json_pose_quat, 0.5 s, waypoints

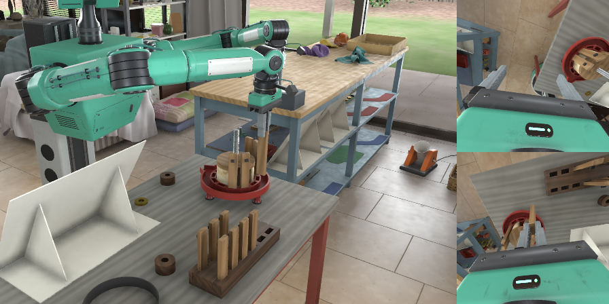R 678 -8 288, 0 0 -100, -15 -99 0, 11. L 559 378 304, 0 -1 -100, 0 -100 1, 110. Base. Camera 1111 -1149 768, -39 82 -41, 90 44 2
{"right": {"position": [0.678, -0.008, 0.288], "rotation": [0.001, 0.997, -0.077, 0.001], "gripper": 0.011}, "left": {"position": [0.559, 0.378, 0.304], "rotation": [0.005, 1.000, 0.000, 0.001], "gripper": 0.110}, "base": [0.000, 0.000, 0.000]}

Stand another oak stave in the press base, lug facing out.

{"right": {"position": [0.646, 0.063, 0.303], "rotation": [0.001, 0.930, -0.368, -0.001], "gripper": 0.000}}
